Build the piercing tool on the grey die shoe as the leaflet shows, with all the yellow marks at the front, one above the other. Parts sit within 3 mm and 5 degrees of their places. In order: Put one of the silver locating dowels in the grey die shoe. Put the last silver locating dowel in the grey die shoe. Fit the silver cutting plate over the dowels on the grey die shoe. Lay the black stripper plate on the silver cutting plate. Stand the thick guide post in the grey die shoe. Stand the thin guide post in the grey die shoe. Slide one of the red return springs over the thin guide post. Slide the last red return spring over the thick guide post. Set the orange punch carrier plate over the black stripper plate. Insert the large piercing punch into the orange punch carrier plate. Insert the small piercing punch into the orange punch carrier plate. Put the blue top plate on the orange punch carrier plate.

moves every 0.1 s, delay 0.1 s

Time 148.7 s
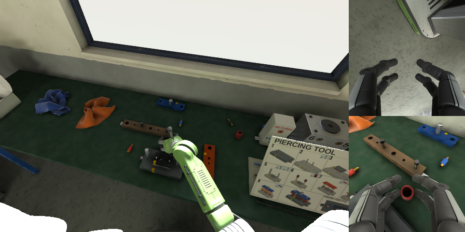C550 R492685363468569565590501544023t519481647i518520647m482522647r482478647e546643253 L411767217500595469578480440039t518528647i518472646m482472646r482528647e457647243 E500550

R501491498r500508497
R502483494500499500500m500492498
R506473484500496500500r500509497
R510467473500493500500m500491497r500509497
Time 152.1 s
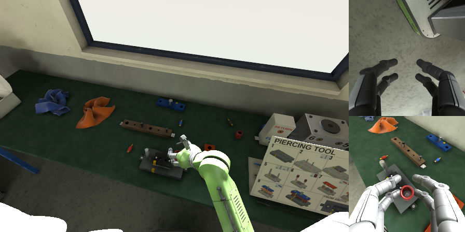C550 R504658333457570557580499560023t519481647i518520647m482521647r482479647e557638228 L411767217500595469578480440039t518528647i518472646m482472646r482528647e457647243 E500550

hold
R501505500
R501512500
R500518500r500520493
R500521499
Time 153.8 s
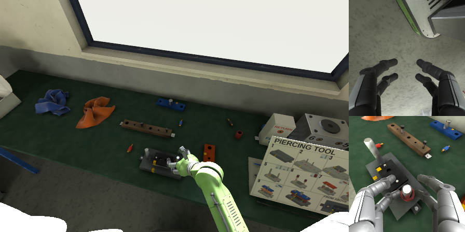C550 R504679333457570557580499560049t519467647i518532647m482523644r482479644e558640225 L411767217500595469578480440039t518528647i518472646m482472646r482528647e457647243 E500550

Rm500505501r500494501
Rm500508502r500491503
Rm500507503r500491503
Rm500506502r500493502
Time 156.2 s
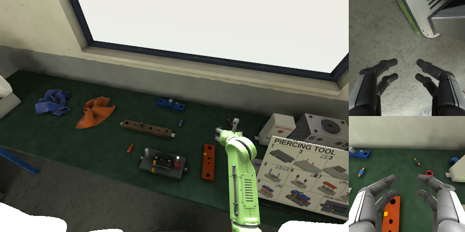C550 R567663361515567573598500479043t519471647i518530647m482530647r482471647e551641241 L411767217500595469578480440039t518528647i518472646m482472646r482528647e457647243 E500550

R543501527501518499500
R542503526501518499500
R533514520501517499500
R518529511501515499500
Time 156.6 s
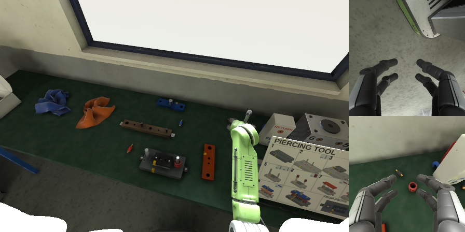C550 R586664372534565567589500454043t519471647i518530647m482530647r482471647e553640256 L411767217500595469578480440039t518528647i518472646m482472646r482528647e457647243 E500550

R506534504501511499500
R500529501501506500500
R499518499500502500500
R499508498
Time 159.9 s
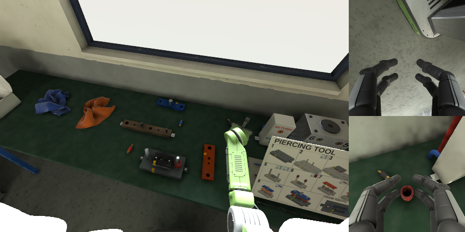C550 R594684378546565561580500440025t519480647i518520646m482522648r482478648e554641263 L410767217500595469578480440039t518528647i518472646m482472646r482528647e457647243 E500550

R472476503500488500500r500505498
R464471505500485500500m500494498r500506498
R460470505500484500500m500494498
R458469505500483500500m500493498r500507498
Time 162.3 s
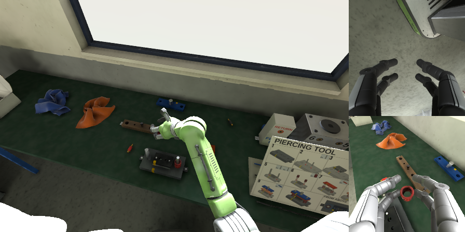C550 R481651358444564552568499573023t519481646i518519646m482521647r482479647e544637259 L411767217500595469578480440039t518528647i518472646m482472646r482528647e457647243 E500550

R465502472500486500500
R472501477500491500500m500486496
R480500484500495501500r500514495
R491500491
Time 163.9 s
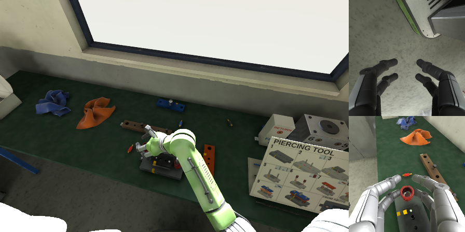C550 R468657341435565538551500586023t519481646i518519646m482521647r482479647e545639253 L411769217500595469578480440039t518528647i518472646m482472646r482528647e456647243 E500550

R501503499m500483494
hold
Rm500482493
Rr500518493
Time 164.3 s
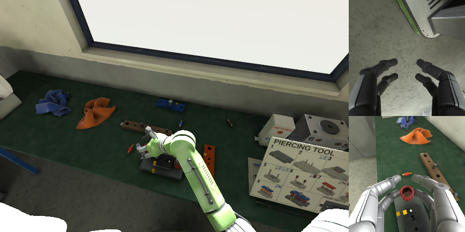C550 R468659341435566538551500586023t519481646i518519646m482520647r482479647e546639253 L411769217500595469578480440039t518528647i518472646m482472646r482528647e456647243 E500550

R500500499
R500507499
R501515500m500482493r500519493
R501519500
R501521499
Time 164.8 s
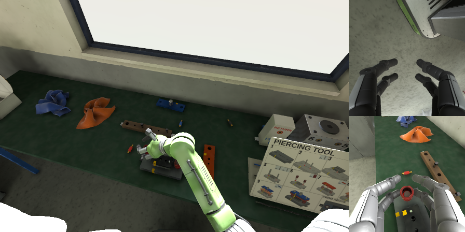C550 R468663341435566538551500586023t519481646i518519646m482521647r482479647e546640252 L411769217500595469578480440039t518528647i518472646m482472646r482528647e456647243 E500550

R501522499
R501522499m500481492
R501522499r500520492
R500520499
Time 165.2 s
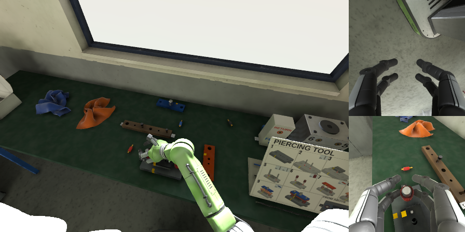C550 R468673341435566538551500586023t519481646i518519646m482520647r482479647e547641251 L411769217500595469578480440039t518528647i518472646m482472646r482528647e456647243 E500550

R500516499
R501511499t500497500i500503500m500484493r500517493
R501505499t500491500i500509500m500490494r500511494
Rt500486500i500514500m500497495r500503495
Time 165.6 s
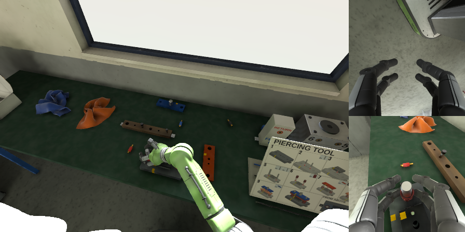C550 R468680341435566538551500586025t519479646i518520646m482521646r482480646e547642250 L411769217500595469578480440039t518528647i518472646m482472646r482528647e456647243 E500550

Ri500512500m500499496r500500496
Ri500508500m500501498r500498498
Rm500503500r500496500
Rm500505501r500495501
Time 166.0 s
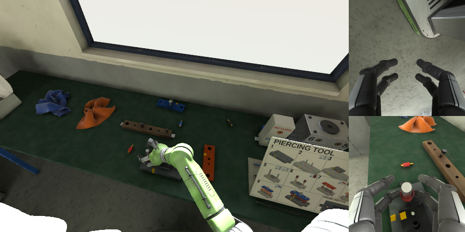C550 R468680341435566539551500586050t519467646i518533646m482523643r482477643e547642250 L411769217500595469578480440039t518528647i518472646m482472646r482528647e456647243 E500550

Rm500508502r500493502
R502499499m500509503r500492503
R508494495r500493502
R515489491t500498500i500502500m500506501r500493501
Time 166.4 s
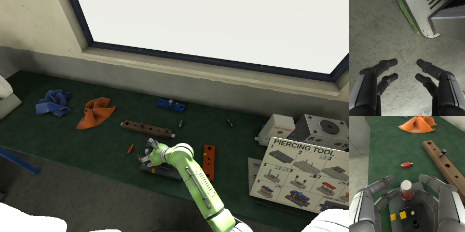C550 R469679341435566538551500586051t519466646i518534646m482531646r482470646e547642250 L411769217500595469578480440039t518528647i518472646m482472646r482528647e456647243 E500550

R521484489499502499500t500492500i500508500m500510501r500490501
R524481489498504498500t500491500i500509500m500510500r500490500
R527478493496508495500
R528476498494513493500r500496500
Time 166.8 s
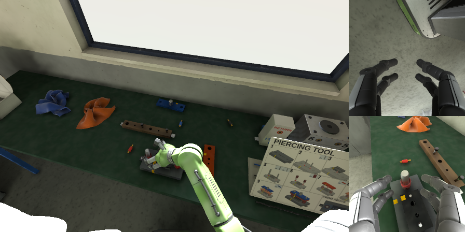C550 R478673337438568540555501584066t519459647i518541647m482541647r482460647e550641244 L411769217500595469578480440039t518528647i518472646m482472646r482528647e456647243 E500550

R528474501493516492500
R529474501492516491500
R530476501492516491500
R531479501492516492500
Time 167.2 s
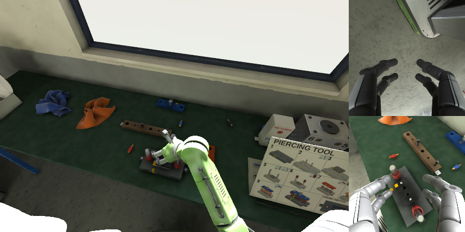C550 R491662337456578544572501570069t519457646i518543646m482543646r482457647e551638244 L411769217500595469578480440039t518528647i518472646m482472646r482528647e456647243 E500550

R533485501491516492500
R536491501491517493500e496493509
R538495501491517494500e497494509
R539497501490516494500
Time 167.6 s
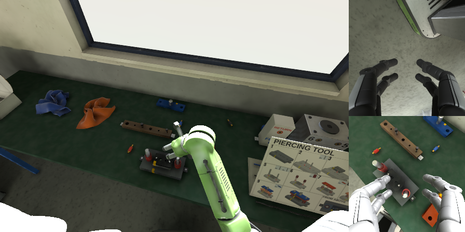C550 R506657337475587542587501550069t519457646i518543646m482543646r482457647e550634247 L411769217500595469578480440039t518528647i518472646m482472646r482528647e456647243 E500550

R538500501489516494500
R537503502489516495500
R534510502489516497500
R530518501489516498500
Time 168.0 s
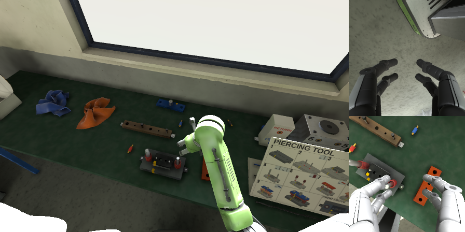C550 R522658338490594531596501528069t519457646i518543646m482543646r482457647e549630250 L411769217500595469578480440039t518528647i518472646m482472646r482528647e455647243 E500550

R526525501489516498500
R523530501489516499500
R522532501489516499500
R522532501490516499500
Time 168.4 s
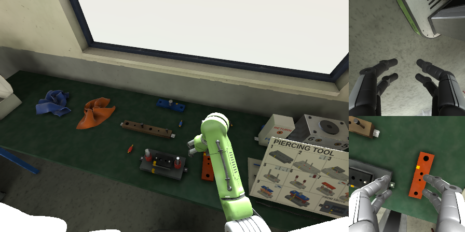C550 R534670338497599516600502504069t519457646i518543646m482543646r482457647e549629255 L411769217500595469578480440039t518528647i518472646m482472646r482528647e455647243 E500550

R522532501490515499500
R521531501491513500500
R519527500494509500500e503506509
R515521499497505499500e502508504
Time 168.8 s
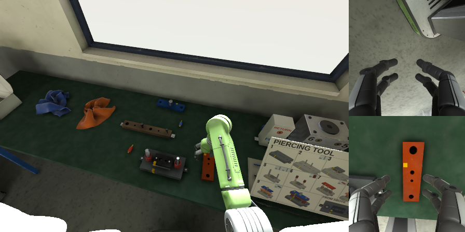C550 R543684338499600501599501483069t519457646i518543646m482543646r482457647e550629261 L411769217500595469578480440039t518528647i518472646m482472646r482528647e455647243 E500550

R508511499e501505501
R503502499e500501499
Re500500499
hold
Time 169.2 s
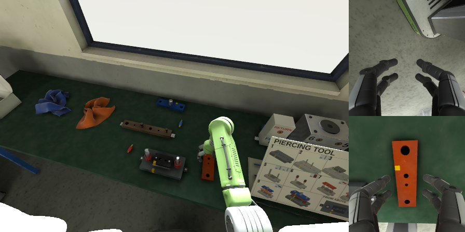C550 R546687338500600500598500480069t519457646i518543646m482543646r482457647e550630262 L410768217500595469578480440039t518528647i518472646m482472646r482528647e456647243 E500550

hold
hold
R500506500
R499512500
R499515500
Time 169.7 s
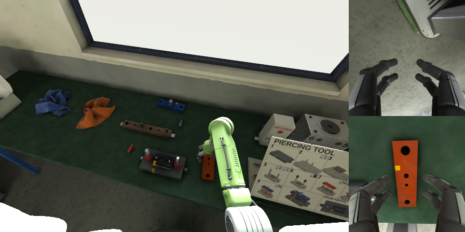C550 R546688338500600500598500480069t519457646i518543646m482543646r482457647e550631262 L411768217500595469578480440039t518528647i518472646m482472646r482528647e456647243 E500550

R500514500501499501500
R500512499
R500508499
R500504499
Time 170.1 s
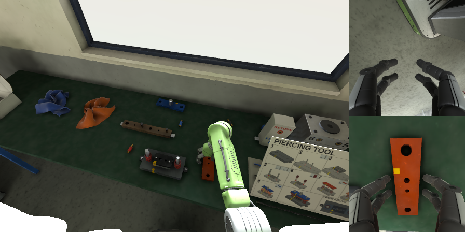C550 R546694339499600500598501481069t519457646i518543646m482543646r482457647e550632261 L411768217500595469578480440039t518528647i518472646m482472646r482528647e456647243 E500550

hold
hold
Rt500503500i500497500m500497500r500503500
Rt500509500i500491500m500491500r500508500
Rt500504500i500497500m500496500r500504500
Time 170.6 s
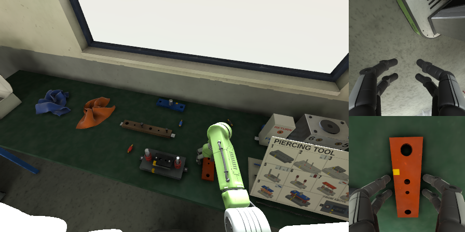C550 R546695339499600500598501481069t519458646i518543646m482543646r482457647e550633261 L411768217500595469578480440039t518528647i518472646m482472646r482528647e456647243 E500550

Rt500514498i500480497m500480497r500520497
Rt500531490i500456484m500457484r500544484
Rt500546478i500439464m500440464r500560464
Rt500546476i500439460m500439460r500561460
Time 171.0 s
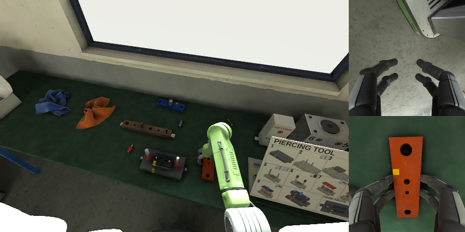C550 R546695338499600500598501481050t519467646i518533646m482533646r482467646e550633261 L411768217500595469578480440039t518528647i518472646m482472646r482528647e456647243 E500550

Rt500543478i500442464m500442464r500558464
Rt500540482i500444469m500445469r500554469
Rt499537484i500447472m500447472r500551472
Rt499535485i500449474m500449474r500549474
Rt500534486i500450476m500450476r500548476
R500499499500500500500t500534487m500451477r500547477
R500495499i500451477
R499489499500499500500
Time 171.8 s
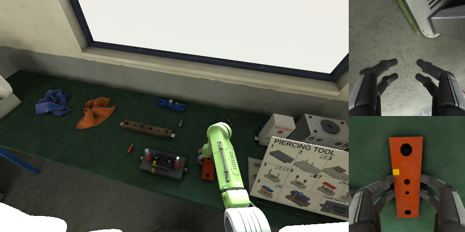C550 R546696338500600500598500481049t519468645i518533646m482533645r482468646e550633261 L411768217500595469578480440039t518528647i518472646m482472646r482528647e456647243 E500550

R496481501500495500500
R492475502501490500500t500533487r500547478
R489469501501486500500
R488468501500483500500
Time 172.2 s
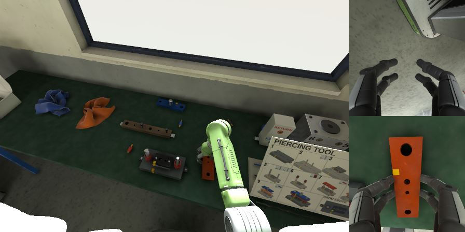C550 R544690338500600500599500489049t518468645i518533646m482533646r482468646e550631261 L410768216500595469578480440039t518528647i518472646m482472646r482528647e456647242 E500550

R487469502500482500500
R487471502500482500500
R486471502500482501500e496494509 Le500499500
R486470502500482501500e496493509
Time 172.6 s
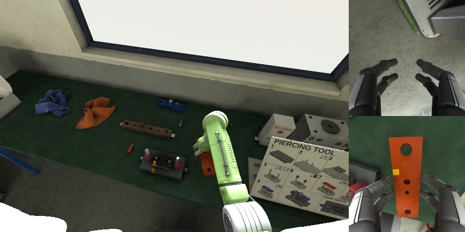C550 R538678339500600500599500515049t518468645i518533646m482533646r482468646e548627263 L411768216500595469578480440039t518528647i518472646m482472646r482528647e456647243 E500550

R486472501500482500500
R485473501500482500500
R484477501499482500500
R482479503500482500500
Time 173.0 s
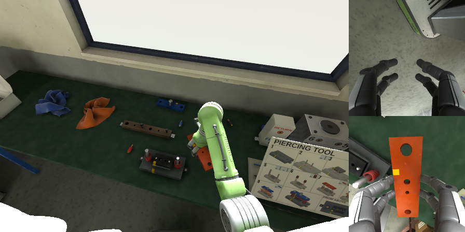C550 R532668340500600500591500541049t518468645i518533646m482533646r482468646e546625266 L411768216500595469578480440039t518528647i518472646m482472646r482528647e456647242 E500550

R480483503500482500500
R477486503500482500500
R475490503500483500500
R473493503500483500500
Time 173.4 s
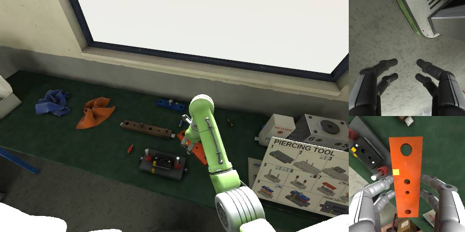C550 R523662342500600500576500564049t518468645i518533646m482533646r482468646e543621271 L411768216500595469578480440039t518528647i518472646m482472646r482528647e456647242 E500550

R472495503500482501500
R472496504500482501500
R473497504500482500500
R473497503501482500500
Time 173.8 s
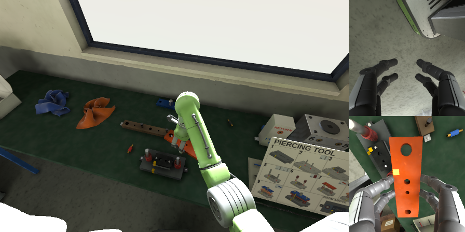C550 R511661344500600499557501582049t518468645i518533646m482533646r482468646e538620275 L411768216500595469578480440039t518528647i518472646m482472646r482528647e456647242 E500550

R472498503501483501500
R471500504500484501500
R472500503500487500500
R476500503501492500500
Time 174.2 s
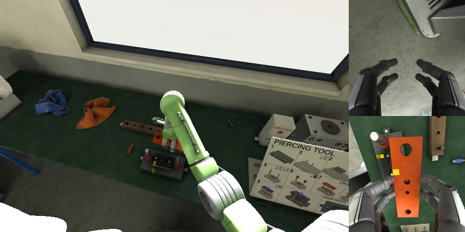C550 R499662346500600499533501594049t518468645i518533646m482533646r482468646e532619280 L411768216500595469578480440039t518528647i518472646m482472646r482528647e456647242 E500550

R484498502
R493497499500499501500
hold
hold
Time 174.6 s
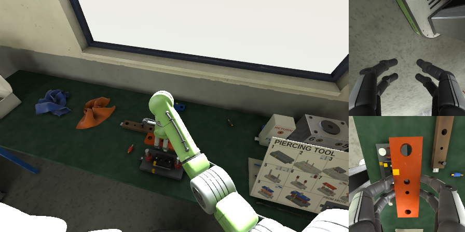C550 R491664347500600499526501597049t518468645i518533646m482533646r482468646e529618282 L411768216500595469578480440039t518528647i518472646m482472646r482528647e456647242 E500550

hold
hold
R498497491
R496498482
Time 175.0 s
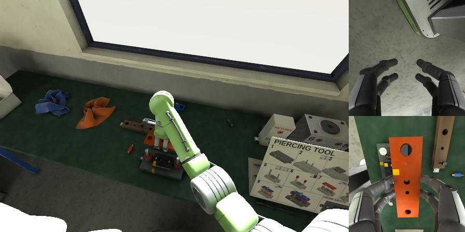C550 R491664347500600499526501597049t518468645i518533646m482533646r482468646e528618282 L411768216500595469578480440039t518528647i518472646m482472646r482528647e456647242 E500550

R495499475500500499500
R495499474
R496499479
R497500486500501500500
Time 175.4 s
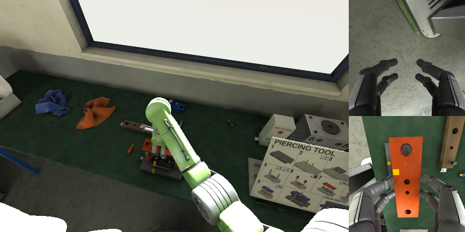C550 R489665338501600500526500597049t518468645i518533646m482533646r482468646e530620275 L411768216500595469578480440039t518528647i518472646m482472646r482528647e456647242 E500550

R499501493
R500503498
R501503499
R501502499
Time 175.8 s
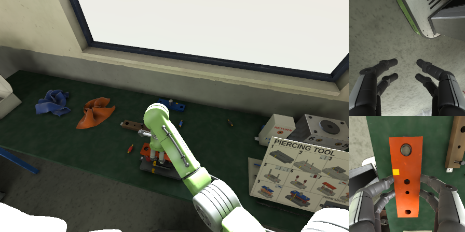C550 R488667335501600499527500596049t518468645i518533646m482533646r482468646e530622273 L411768216500595469578480440039t518528647i518472646m482472646r482528647e456647242 E500550

hold
hold
R501496499
hold
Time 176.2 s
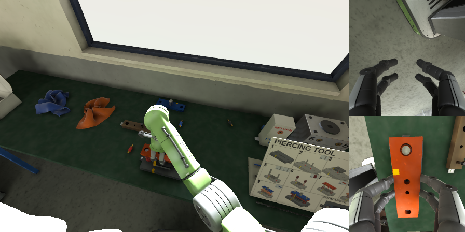C550 R488668335501600499527500596049t518468645i518533646m482533646r482468646e530622273 L411768216500595469578480440039t518528647i518472646m482472646r482528647e456647242 E500550

R501497499
R501503499
R501510499
R501514499
R501514499
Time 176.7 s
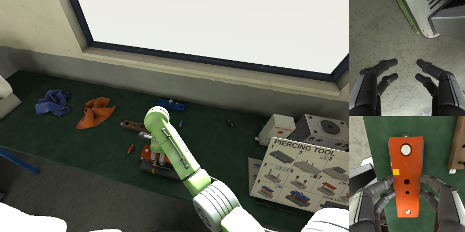C550 R488672335501600499527501596049t518468645i518533646m482533646r482468646e530624273 L411768216500595469578480440039t518528647i518472646m482472646r482528647e456647242 E500550

R501510498
R501509499t500525492i499462485m499462485r499537486
Rt500509498i500486497m500486497r500514497
Rt500499500i500500501m500500501r500500501
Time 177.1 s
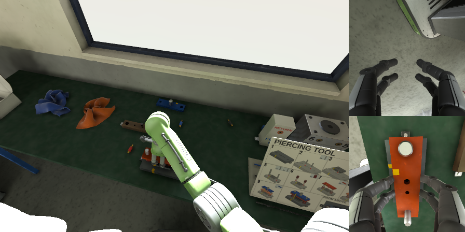C550 R488678335501600499527501596049t518468645i518533646m482533646r482468646e531626272 L411768216500595469578480440039t518528647i518472646m482472646r482528647e456647242 E500550

R501499498t500499500i500501500m500501500r500499500
Rt500499500i500501500m500502500r500499500
Rt500499500i500502500r500499500
Rt500495500i500505500m500505500r500494500
Rt500491500i500508500m500507500r500491500
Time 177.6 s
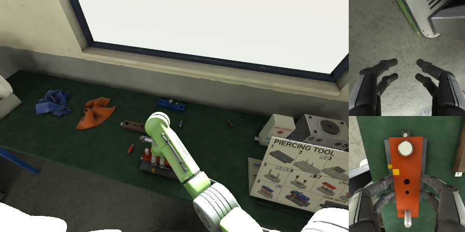C550 R488678335501600500527500596055t518465646i518536646m482536646r482465646e531626273 L411768217500595469578480440039t518528647i518472646m482472646r482528647e456647243 E500550

Rt500493501r500492500
Ri500504500r500496500
hold
hold
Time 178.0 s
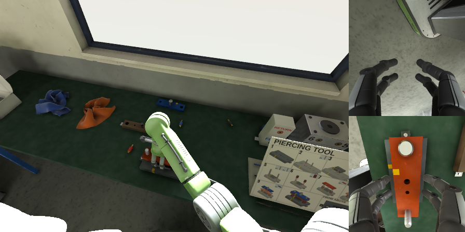C550 R488678335501600499527500596070t518457647i518543646m482543646r482457647e531626273 L411768217500595469578480440039t518528647i518472646m482472646r482528647e456647243 E500550

R501498499t500503500i500497500m500497500r500503500
R500489500501500501500t500509500i500491500m500491500r500508500
R499479503501501503500t500512500i500488500m500488500r500512500
R496472509503505507500t500512500i500488500m500488500r500512500e502495504
R493469515504508512500t500512500i500488500m500488500r500512500e503497505
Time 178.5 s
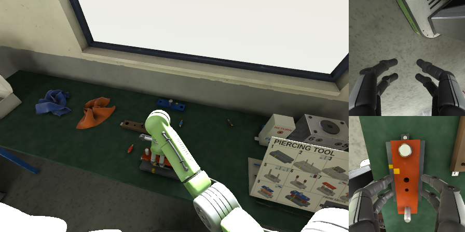C550 R487674336499600500527500596056t518464647i518536646m482536646r482463647e531625273 L411768217500595469578480440039t518528647i518472646m482472646r482528647e456647243 E500550

R489473521506509515500t500504500i500496500m500496500r500504500
R486480527507509515500t500513496i500481495m500481495r500519495
R483489532508509515500t500502500i500498500m500499500r500502500
R481496535509509515500t500503501i500497501m500497501r500504501
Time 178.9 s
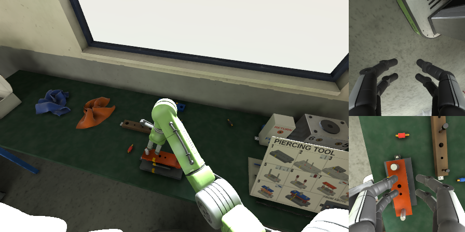C550 R482662346480597510539499592034t518475646i518525646m482525646r482474646e532624276 L411768217500595469578480440039t518528647i518472646m482472646r482528647e456647243 E500550

R480500535509509514500t500515495i500479492m500480492r500521492
R480500535510509515500t500500501i500500501m500500501r500500501
R480500535510509515500t500497501i500503501
R480501535510510515500
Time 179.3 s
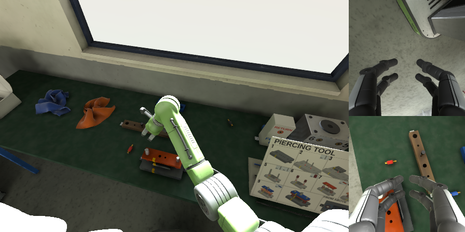C550 R472661362462589525552498586007t518487644i518510642m482510642r482490642e531625280 L411768217500595469578480440039t518528647i518472646m482472646r482528647e456647243 E500550

R480501536510510515500
R480503535510510515500t500499500
R482511531511510514500
R485520525512509513500r500499500
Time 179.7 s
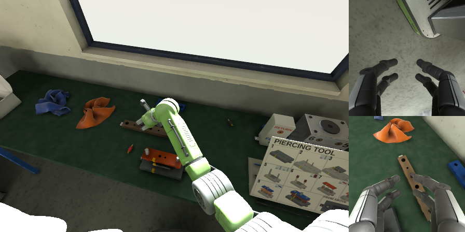C550 R463662378449575543564500577027t518478647i518521646m482521646r482479647e530627284 L411768217500595469578480440039t518528647i518472646m482472646r482528647e456647243 E500550

R489528518511508511500
R492532514509507509500
R492531511506504505500
R492526510
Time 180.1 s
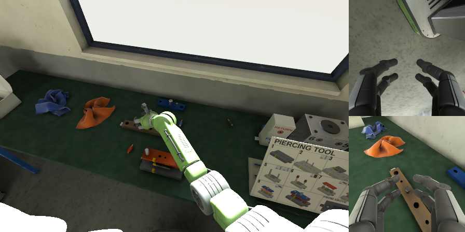C550 R457672388444559559573501569028t518478647i518522646m482521646r482478647e529630284 L411768216500595469578480440039t518528647i518472646m482472646r482528647e456647243 E500550

R494520506
R498514502
R500507499
hold
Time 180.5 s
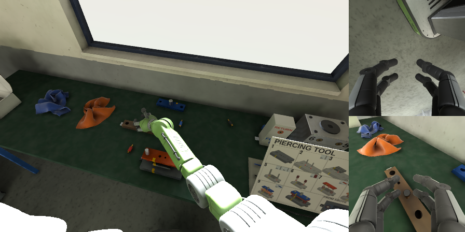C550 R455681391444557560573500568028t518478647i518522646m482521646r482478647e526628287 L411768216500595469578480440039t518528647i518472646m482472646r482528647e457647242 E500550

hold
hold
R500499500t500503500i500498500m500498500r500503500
Rt500504499i500495499m500495499r500506498
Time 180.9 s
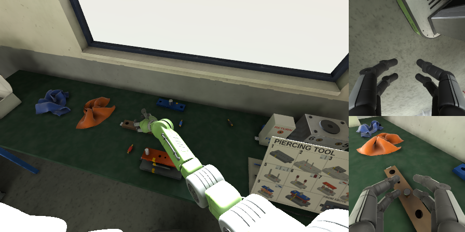C550 R454682392444557561573500568028t518478647i518522646m482521646r482478647e526628288 L411768217500595469578480440039t518528647i518472646m482472646r482528647e456647243 E500550

Rt500502500i500498500m500498500r500503500
R501500499t500505500i500496500m500496500r500505500
Ri500497501m500496501
Rt500505500i500496500r500504500
